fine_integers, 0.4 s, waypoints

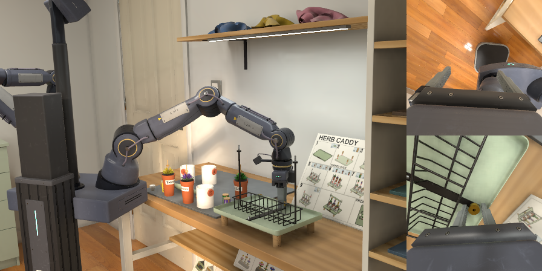R 133 -762 71, 0 0 -100, 100 5 0, 33. L 221 268 289, 0 0 -100, 0 -100 0, 110. Base. Camera -1307 -1115 564, 90 40 -17, 40 -92 -4
13348,-76222,7109,-21670,-22686,18,3280,22123,26842,28858,-31396,0,25,11000,0,0,0

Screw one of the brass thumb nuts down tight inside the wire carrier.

13392,-76204,7315,-12357,-28895,111,3280,22142,26895,28830,-31404,-5,17,11000,-3,9,13
